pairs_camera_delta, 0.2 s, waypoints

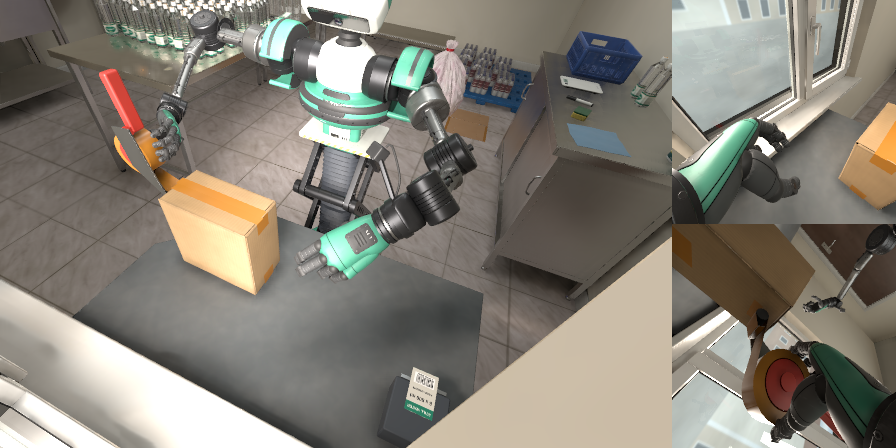R -487 -192 804, -46 57 -68, 88 41 -26, 96, tips 0 -9 121, 22 109 121, 4 107 123, -14 100 120, -30 86 110. L -33 56 561, -45 34 83, 73 -39 56, 47, tips 15 -16 124, 23 -77 125, 6 -78 125, -10 -41 66, -22 -39 60. Base. Camera 792, 8 -69 -72

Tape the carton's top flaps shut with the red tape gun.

R: position x=+13 y=+7 z=+0 rotation rx=+0.0 ry=-0.1 rz=+0.0 grip=-9 thumb thumb_x=-3 thumb_y=+35 thumb_z=+2 index index_x=-2 index_y=-9 index_z=+3 middle middle_x=-1 middle_y=-12 middle_z=+1 ring ring_x=+1 ring_y=-11 ring_z=+1 little little_x=+4 little_y=-6 little_z=+1 | L: position x=+1 y=+0 z=+0 grip=-1 thumb thumb_x=+0 thumb_y=+0 thumb_z=+0 index index_x=+0 index_y=+1 index_z=+0 ring ring_x=+0 ring_y=+0 ring_z=+0 little little_x=+0 little_y=+0 little_z=+0 | base forward=+0 left=+0 turn_left=+0.0
